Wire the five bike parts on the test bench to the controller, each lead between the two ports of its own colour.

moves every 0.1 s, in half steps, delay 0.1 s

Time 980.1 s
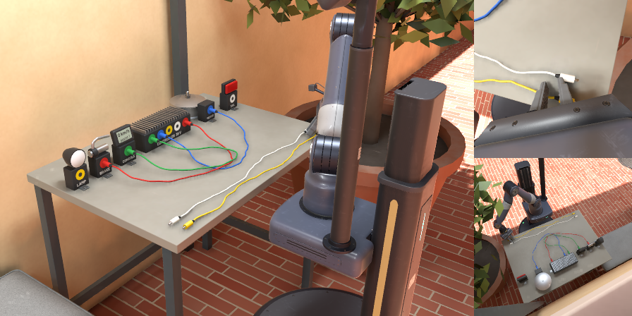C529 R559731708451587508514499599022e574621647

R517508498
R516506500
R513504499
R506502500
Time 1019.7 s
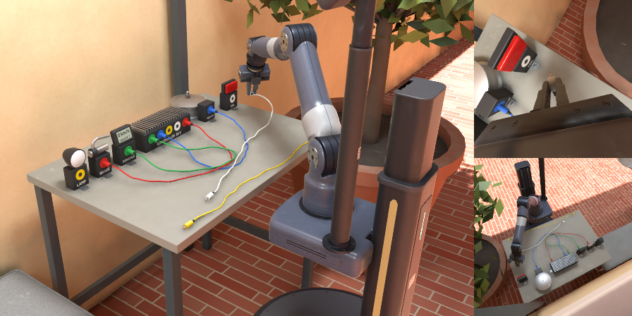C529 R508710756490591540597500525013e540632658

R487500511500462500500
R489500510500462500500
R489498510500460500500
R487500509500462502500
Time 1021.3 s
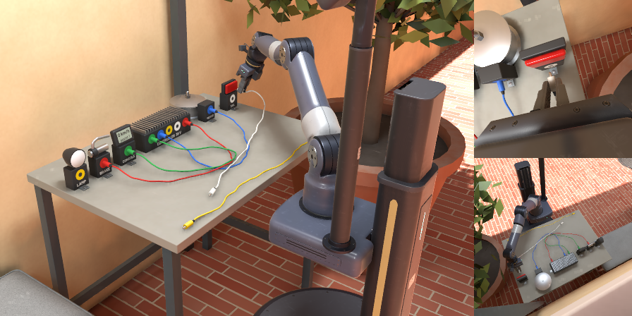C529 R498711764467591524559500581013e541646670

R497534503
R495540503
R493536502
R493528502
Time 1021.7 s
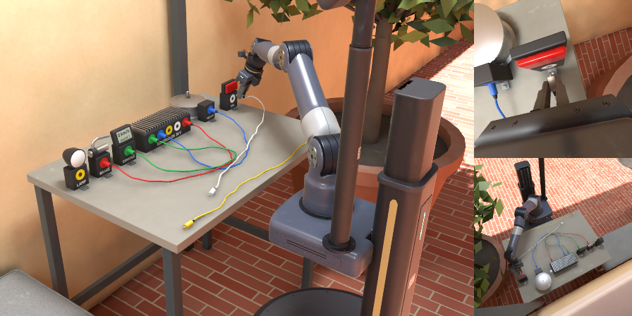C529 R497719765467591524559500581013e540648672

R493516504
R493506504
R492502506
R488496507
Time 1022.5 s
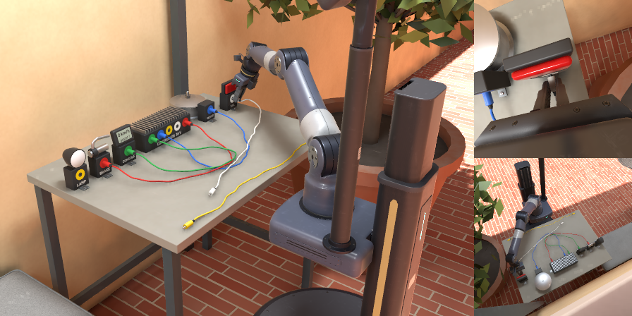C529 R493722768467592523558501581013e538655675

R480498514
R483498510503500503500
hold
hold
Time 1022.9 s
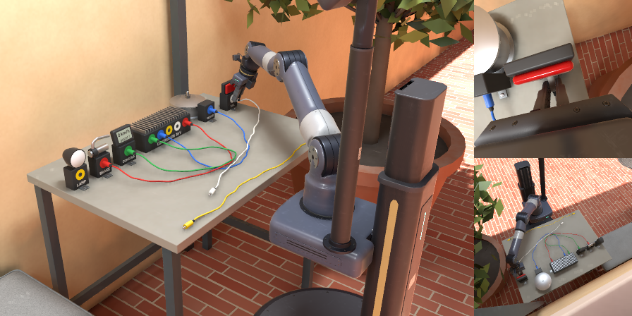C529 R492722769468592523558501581013e537658676

R493498504
R500498500
R502496499
R503496497
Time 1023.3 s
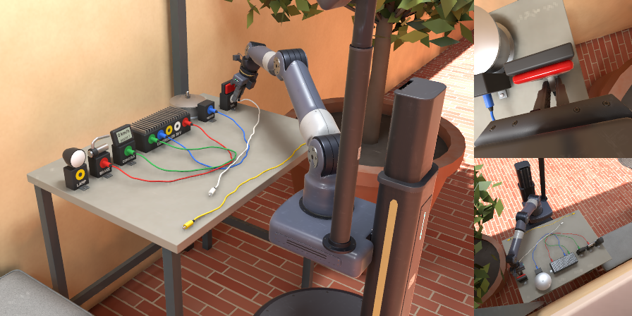C529 R492722769467591524558500581013e537657676

R503496497
hold
hold
R503496497500500500513
hold
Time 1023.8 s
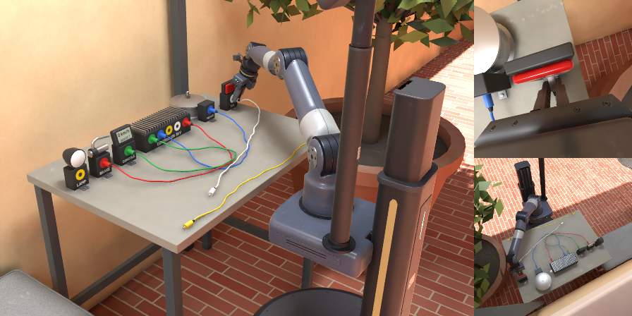C529 R492722769467591524559500581013e537655676

hold
hold
hold
hold
R508482485
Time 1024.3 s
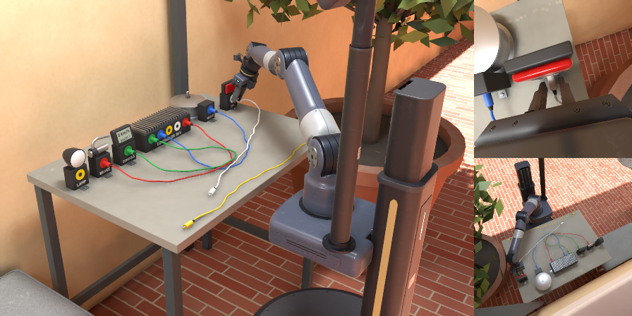C529 R493722768467591524559500581026e537655675

R512468470500498500500
R514458446500492500500
R509460422500484500500
R505464404500474502500
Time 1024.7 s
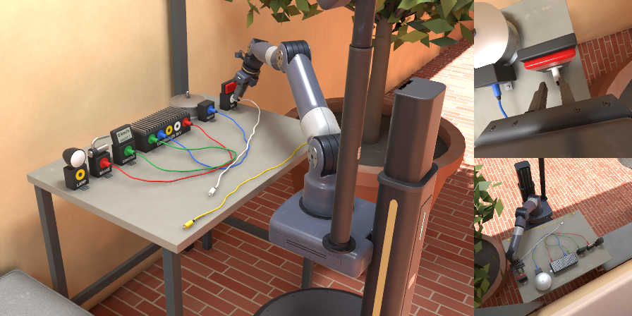C529 R495717762466591523557500582026e539646670

R500472399500466502500
R497478394500462502500
R495482389498462500500
R495486389498462500500
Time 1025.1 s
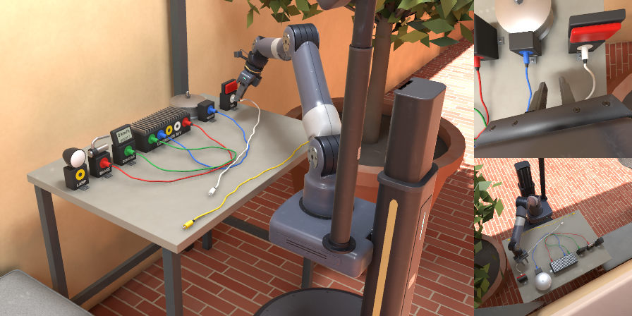C529 R495711741461591515536500593026e542630657

R494488391498460501500
R492490391498460501500
R490494392500462502500
R490496392500462502500
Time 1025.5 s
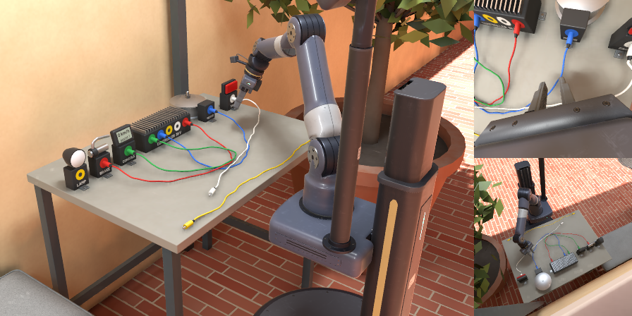C529 R493709717458591503508501600026e544621645

R490496392498462501500
R489498394498462501500
R488500392500462500500
R489500394500462500500
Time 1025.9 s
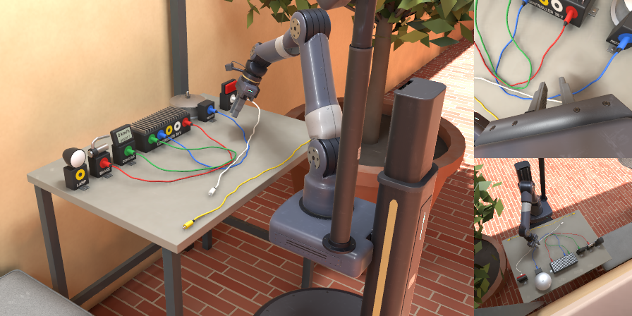C529 R490709694458590491480501598026e545615634

R489500394498462501500
R488502392498460501500
R486506391498462501500
R486508391498462501500
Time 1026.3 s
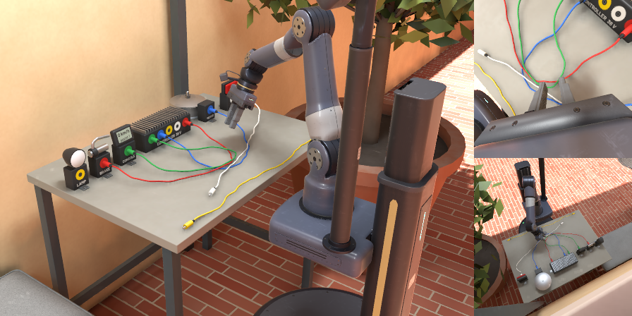C529 R487709671462590479453500588026e546611624

R487506394500462502500
R485508393500460502500
R485510395500462502500
R485512395498462501500
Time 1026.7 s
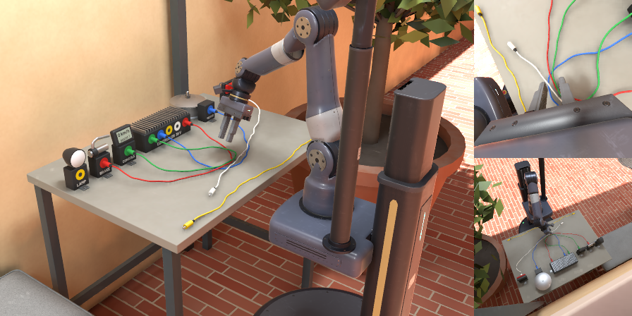C529 R484711647468590468429500571026e546609616

R487514396498462501500
R484518397500462500500
R484522399500464502500
R485524412498472501500
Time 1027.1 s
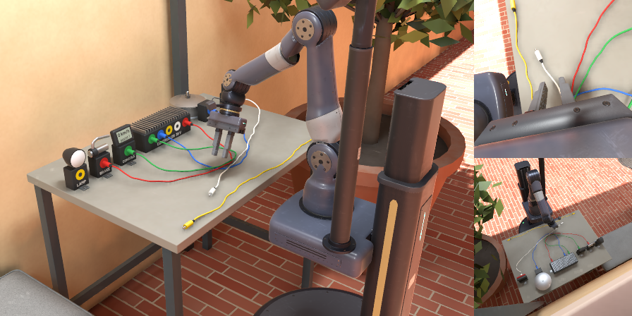C529 R480715624479589461412500547026e544608610

R486524424498480501500
R490522448500490500500
R494518468
R496510483
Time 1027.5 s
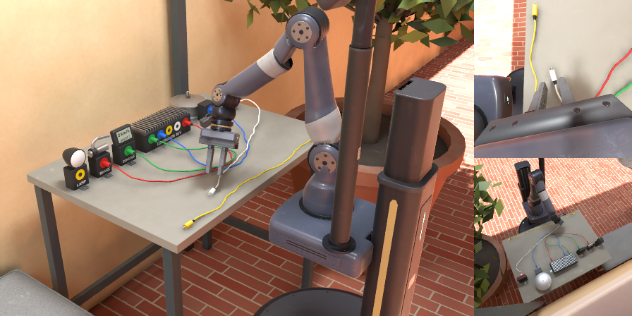C529 R477720608485589457406499533026e540609608

hold
hold
hold
hold
hold
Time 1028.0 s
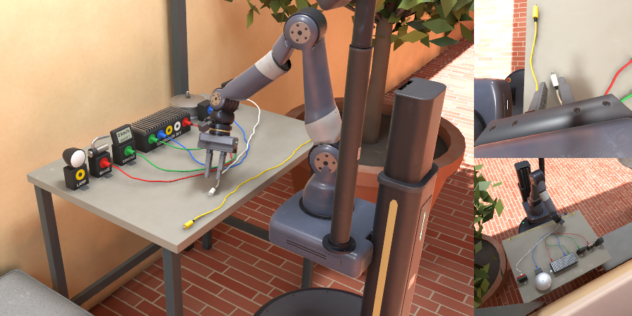C529 R476722606485589457406500533026e539609608

R501500504
hold
hold
hold
R500522494500498500500
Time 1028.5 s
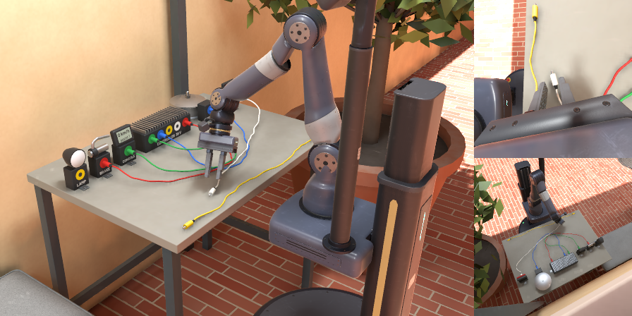C529 R476722606485589457406500533026e538610608

R499542489
R498546491500498500500
R499538496
R501528496
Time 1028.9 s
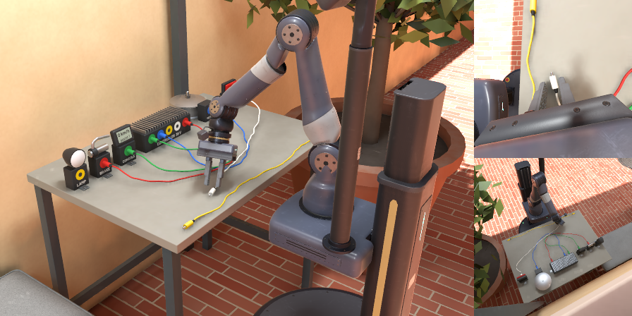C529 R476729605485589457405500532026e533611610

R500518498
R502510500
hold
R502502500500500500474
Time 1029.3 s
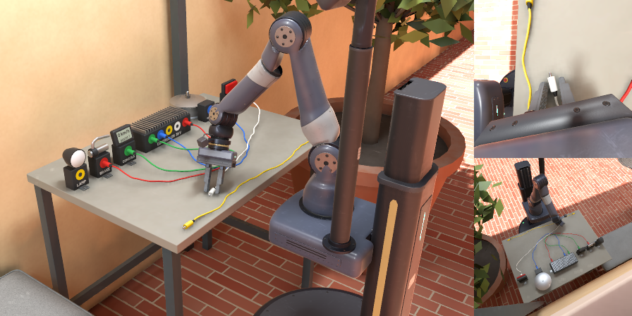C529 R475733604485589457405499532026e529613611

hold
hold
hold
hold
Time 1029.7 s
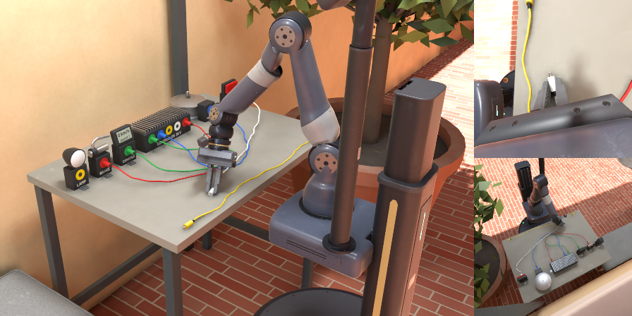C529 R475733604485589457405499532013e529613611

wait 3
R493488511500502500500
R487470519500506500500
R481458528500516500500
R480458532500526500500
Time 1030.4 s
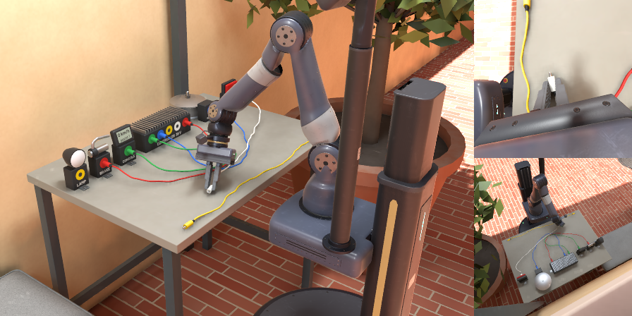C529 R474730606484589457406500534013e531612611

R479458536500532500500
R477456542500536500500
R478458546500536500500
R479462550500536502500
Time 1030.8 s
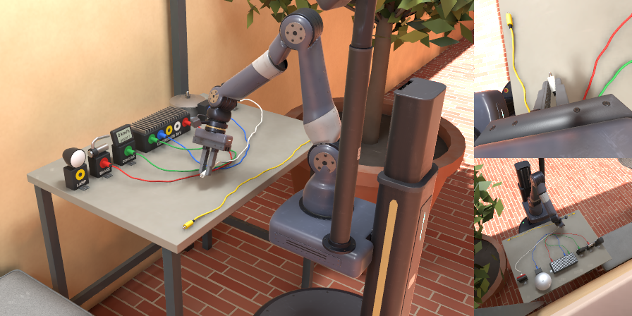C529 R469721614475589462416500554013e537610610

R479464552500538502500
R480468555502538500500
R480470555502536500500
R482472557500538500500
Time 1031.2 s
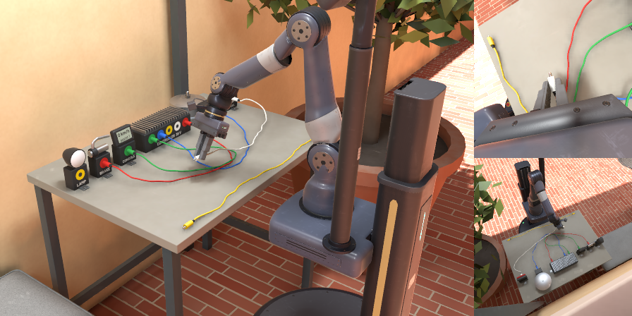C529 R465713625465589470434499575013e541609610

R481476559500538500500
R483478560500536500500
R483480560500536500500
R483482562500538500500
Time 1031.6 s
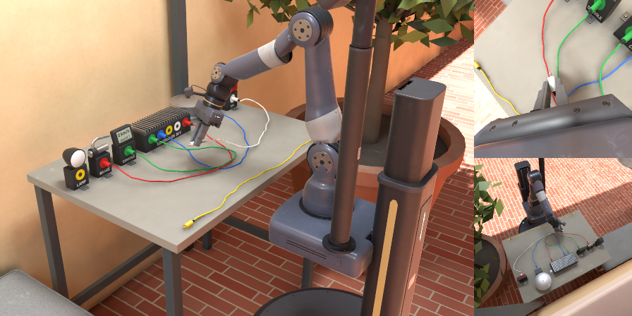C529 R461708638458589480457500590013e542609611

R485484562500536500500
R486486565502536500500
R486490565502538500500
R485492562500538500500
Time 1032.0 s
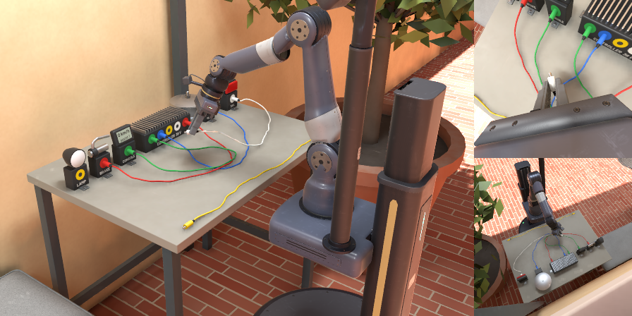C529 R457704652454589493484500599013e541610613

R486492563500536500500
R488496563500536500500
R488500563502536500500
R488502565502538500500
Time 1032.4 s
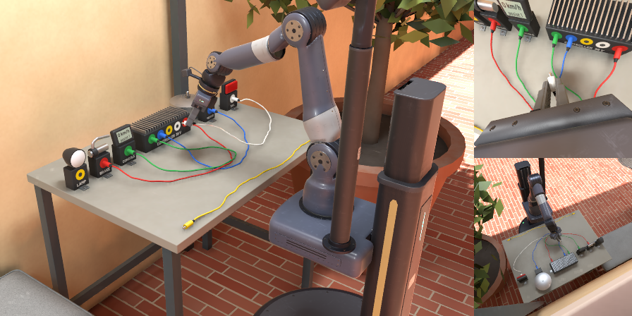C529 R454703665454589505512501599013e538611617

R488504565500538500500
R490506565500538500500
R490512564500536500500
R491516562502534500500
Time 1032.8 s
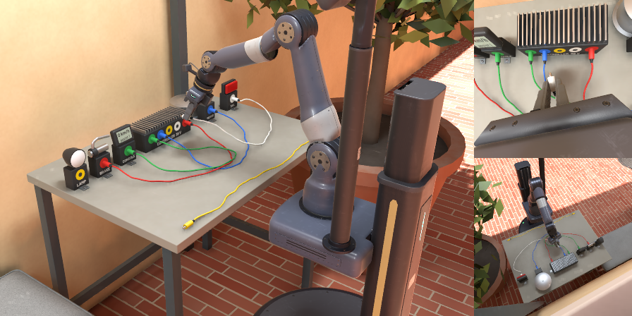C529 R452704680458589518539500592013e533614622

R492522558502528500500
R495526552500520500500
R498526541500510500500
R499522529
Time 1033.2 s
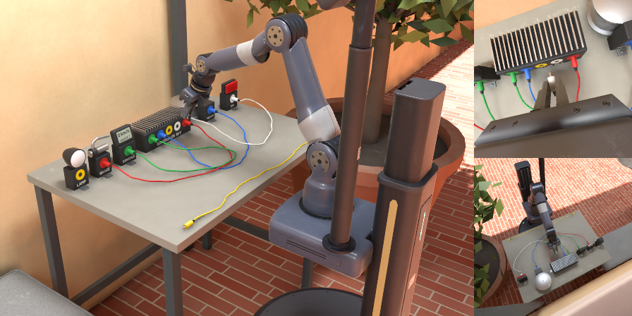C529 R450709692463589526557500582013e527618628

R499512512
R501504504
hold
hold
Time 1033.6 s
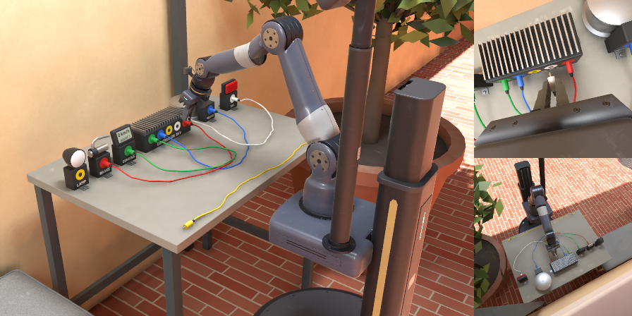C529 R449712696463589527558500581013e525620631

hold
hold
R503498497
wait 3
R500516502
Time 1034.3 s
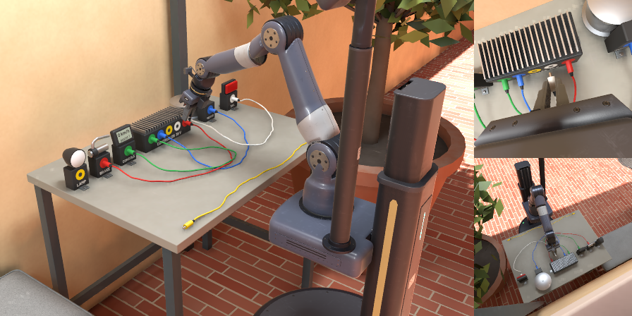C529 R449712696463589527558500581013e525620631

R497534503
R495542505
R493540504
R493528504
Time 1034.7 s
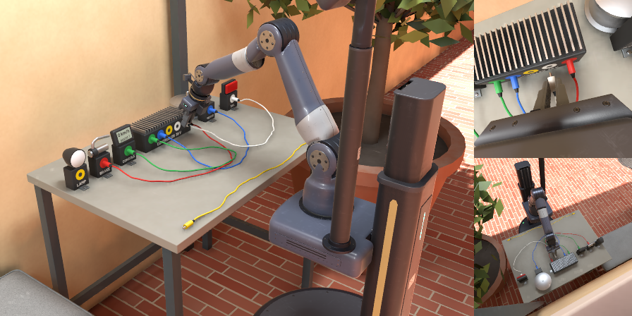C529 R448719697463589527558500581013e523623633

R493516504
R492506506
R490502506
R490498508
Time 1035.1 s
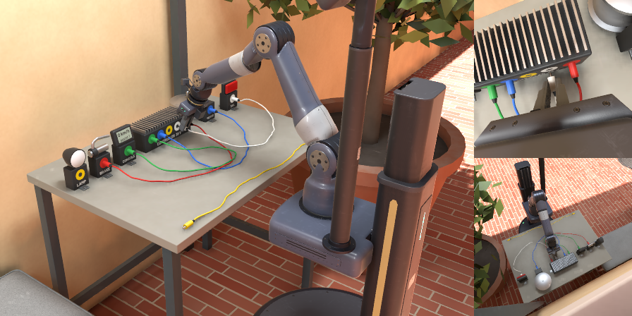C529 R446723698463589527558500581013e520625636

R487496511
R485496511
R483496510
R483496512
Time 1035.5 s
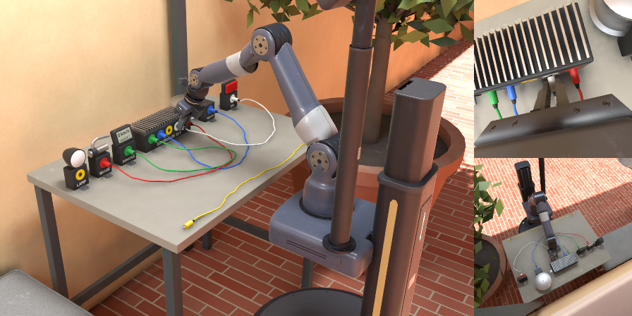C529 R444723700464589526558500581013e518627637

R485496511
hold
hold
R493496504
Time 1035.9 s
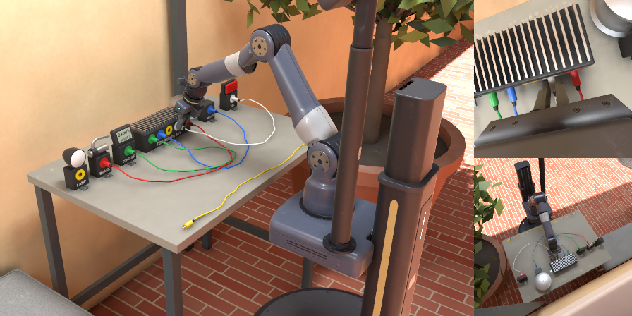C529 R443723700465590525559500581013e517628638

R500496500
R503496497503500505500
R505496497
R505496495
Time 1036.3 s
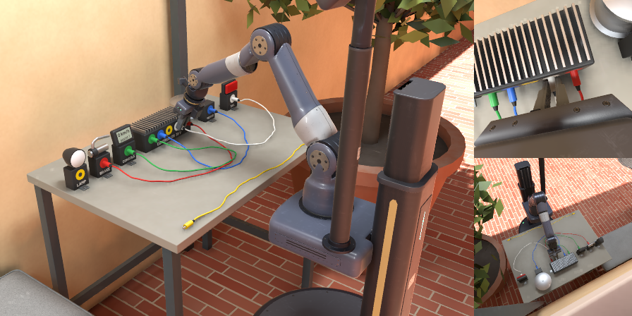C529 R443723700463589527559500581013e518627637

hold
hold
R505496497500500500513
hold
hold
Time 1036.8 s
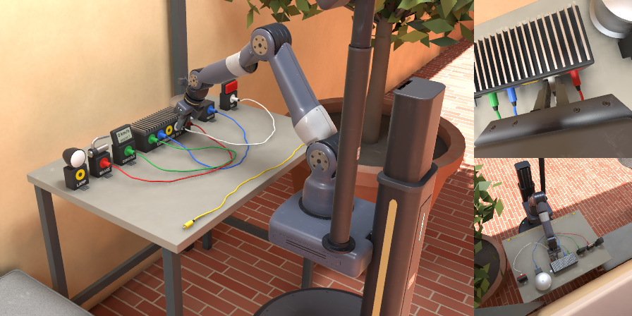C529 R443723700462589527559500581013e518627637

hold
hold
hold
hold
R509482488
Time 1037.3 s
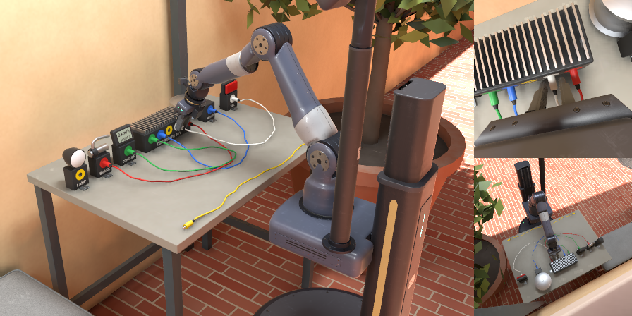C529 R444722700463589527559500581026e519627637

R517466473500498500500
R525458451500490500500
R528460429500482500500
R530464411500474502500
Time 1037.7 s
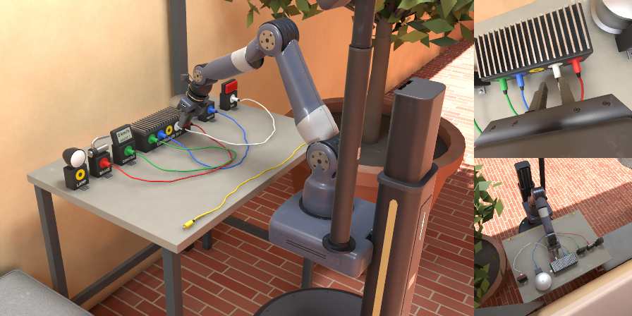C529 R447716692461589525555500584026e523622632

R529470402498466501500
R528476396498462500500
R524482395500462500500
R523488392500462502500
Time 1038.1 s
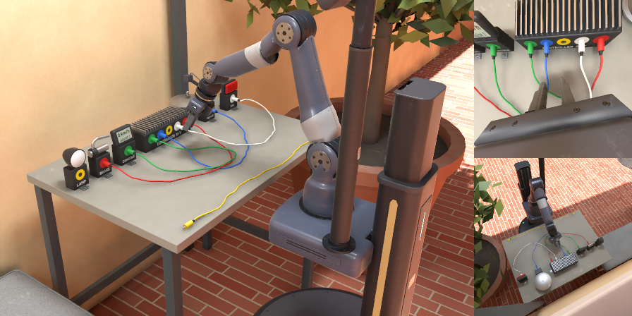C529 R453710671456588515532500595026e533614621

R523490392498462501500
R520492394498462500500
R521494392500462500500
R518498393500462502500
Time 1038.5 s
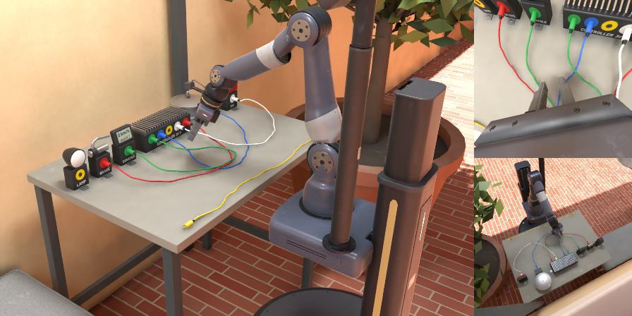C529 R457709647453588502504500600026e541609611

R518500393498462501500
R516502393498462500500
R516502395498462500500
R514504392498462501500
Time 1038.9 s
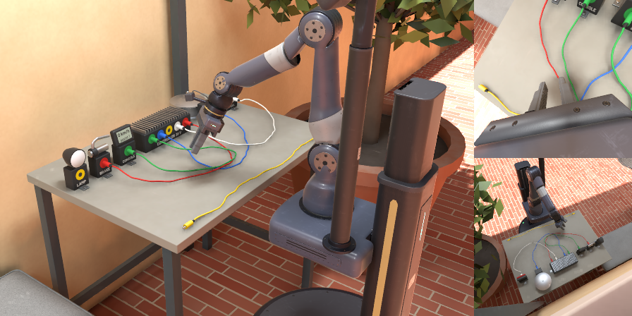C529 R461709624454588488476500597026e548607605

R514506392500462502500
R512510394500462500500
R513510392498462500500
R510514393498462501500
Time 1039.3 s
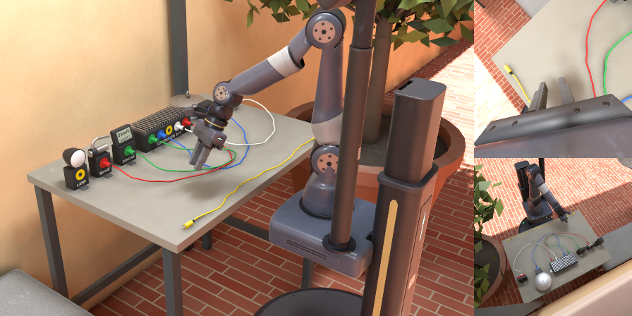C529 R463711600458588476450500586026e551607601

R508516395500462502500
R506520394500462500500
R503522396498464500500
R500526407498470501500
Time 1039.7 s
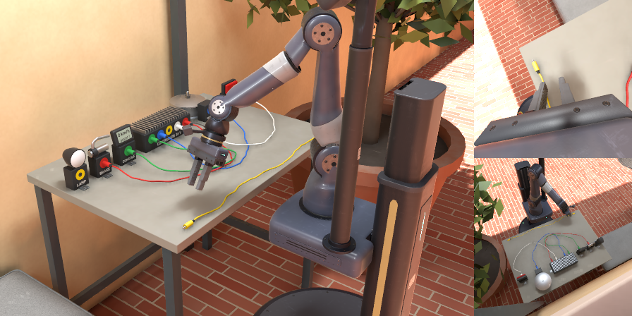C529 R465715578466588465428500569026e547607598

R496526427498478501500
R492524449498488500500
R492522467
R496512484
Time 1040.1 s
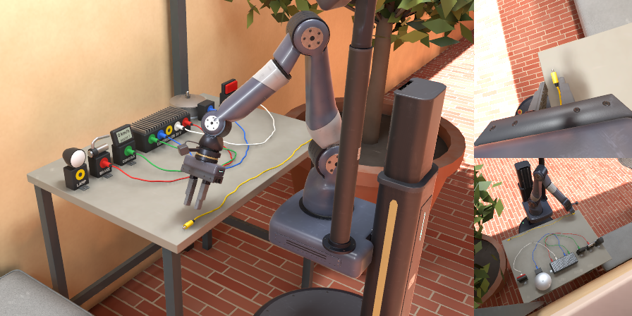C529 R464721563472587460419500558026e538609595

R499502496500500502500
hold
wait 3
R500500502
R499500504
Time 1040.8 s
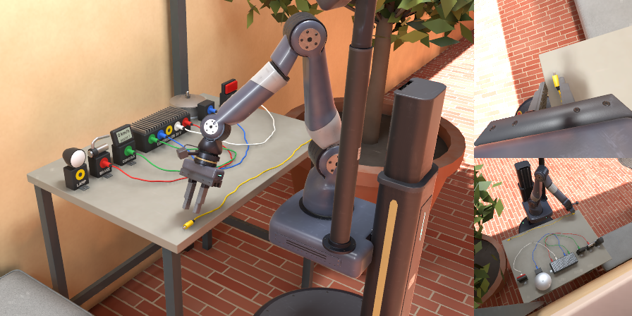C529 R463722562471587460419500558026e536610594

hold
hold
hold
R498520500
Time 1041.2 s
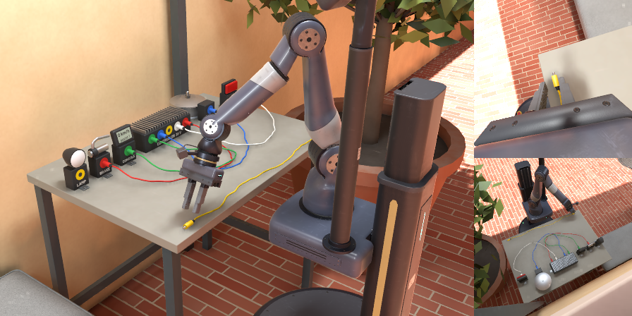C529 R463722562471587460419500558026e536610594

R495540497500502500500
R495546497
R497538497500500500500
R500528500
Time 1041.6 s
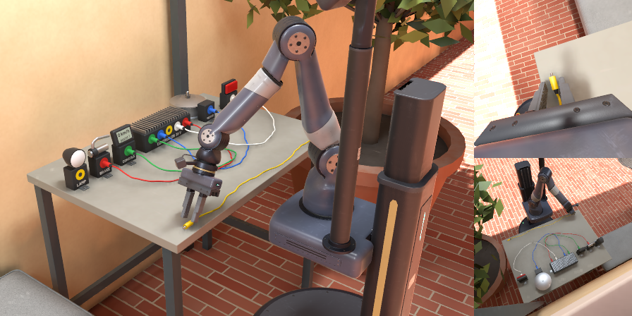C529 R462729561471587460419500559026e530612593

R502518500
R501508502
hold
hold
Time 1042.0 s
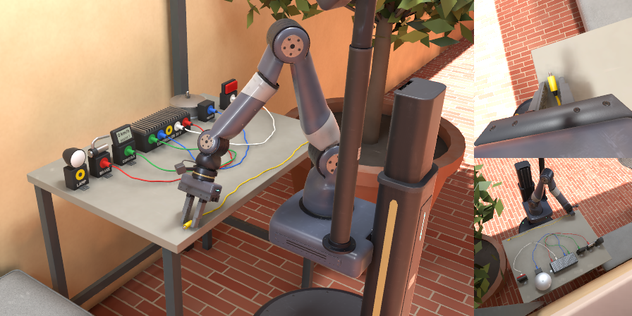C529 R461733561471587460419500559026e526613592

R502502500500500500474
hold
hold
hold
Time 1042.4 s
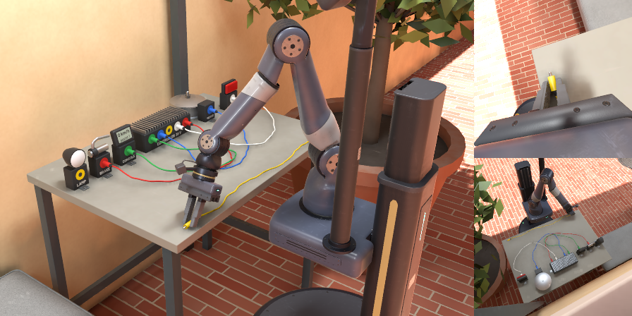C529 R462733561471587460419500559014e526613592

hold
hold
R499484506500502500500
R494462509500506500500
R487448511500516502500
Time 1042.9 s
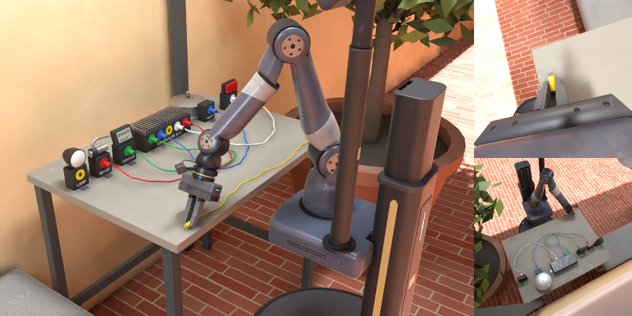C529 R461732561471587460419500559013e527613593

R480448516500526502500
R466450522500532502500
R454454528500536502500
R449462531500536500500
